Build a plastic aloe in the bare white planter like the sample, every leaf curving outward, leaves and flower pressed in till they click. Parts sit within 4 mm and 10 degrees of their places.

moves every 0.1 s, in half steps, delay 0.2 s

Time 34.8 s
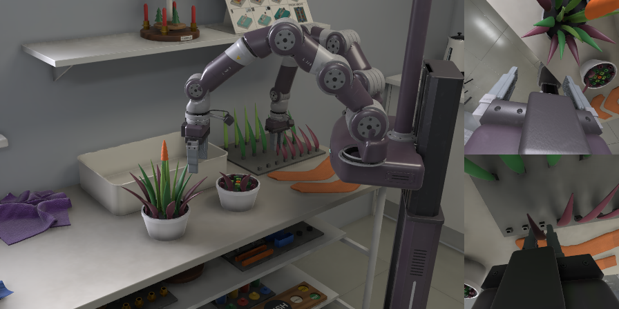C523 R551711773499600501578500563021e571591748 L479662615500600500520500598094e538567610

R479454461500490500500
R461450433500480500500
R448454413500470500500
R440464400500464500500e461466433 Le497504500
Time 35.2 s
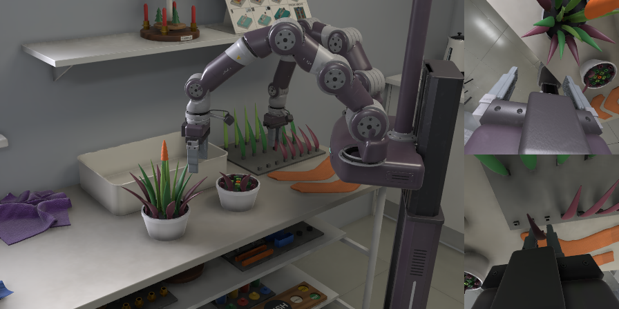C523 R547704767499600502575500567021e570586744 L480662615500600500520500598094e538567610

R439472393500460500500
R439476393497458500500
R438476393497460500500
R438476393499460501500
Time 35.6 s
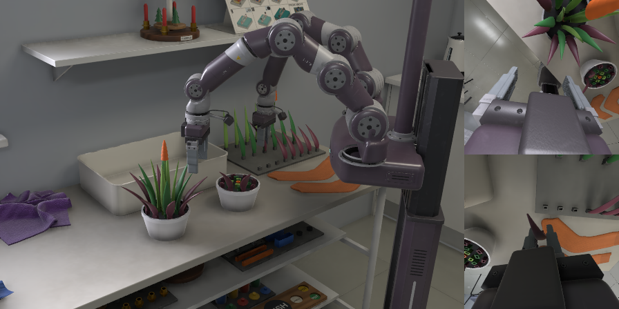C523 R532696743499600502550499586021e561577726 L479662615500600500520500598094e538567610

R437476395499458501500
R437476392497458500500
R440478394499460499500
R440478394499460501500
